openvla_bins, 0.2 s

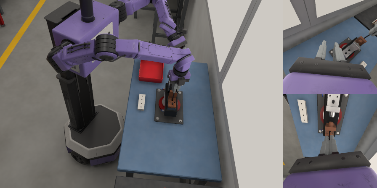R 170 -23 1230, -7 64 76, 98 -12 19, 4. L 245 -192 1363, 49 87 7, -76 46 -46, 26. Base. Camera 1980, 7 -64 -76

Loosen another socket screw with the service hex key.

127 128 128 122 187 198 1 128 128 128 128 128 128 70 128 128 128
